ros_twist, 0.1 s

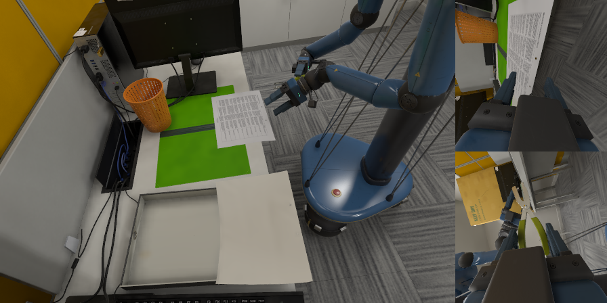R 305 -137 736, 25 97 0, -6 1 -100, 60. L 411 78 772, 82 22 -52, -51 -14 -85, 60. Base. Camera 402 849 1436, 18 -62 -76, -98 -14 -11

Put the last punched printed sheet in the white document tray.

right_twist: {linear: {x: 0.000, y: 0.000, z: 0.000}, angular: {x: 0.00, y: 0.00, z: 0.00}}
right_gripper: {position: 0.059}
left_twist: {linear: {x: 0.083, y: 0.021, z: -0.036}, angular: {x: 0.04, y: -0.14, z: 0.00}}
left_gripper: {position: 0.060}
cmd_vel: {linear: {x: 0.000, y: 0.000}, angular: {z: 0.00}}
